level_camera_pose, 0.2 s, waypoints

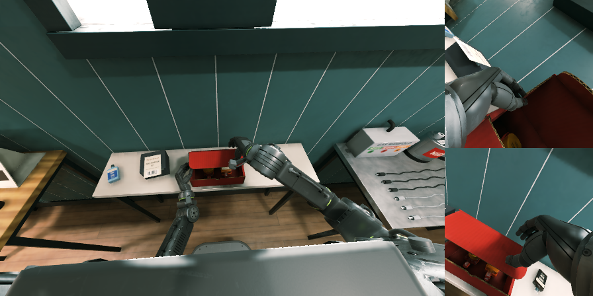R 37 456 317, -31 93 18, -10 -22 97, 46, tips 13 10 105, 18 68 105, 3 68 105, -10 69 102, -23 70 92. L -143 571 331, 46 -18 87, 89 11 -44, 3, tips 13 -30 105, 17 -45 105, 3 -46 106, -11 -44 102, -23 -48 92. Base. Head -4 53. Camera 1492, 0 80 60, 100 0 0
R509614329469593518490478597046t500500500i500500500m500500500r500500500l500500500 L464643333546482587589511456003t500500500i500500500m500500500r500500500l500500500 B500500500 E500500

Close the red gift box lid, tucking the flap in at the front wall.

R509615331479597510484486598046 L464643333546482587589511455000t500487496i500502499m501509495r501503499 E500499
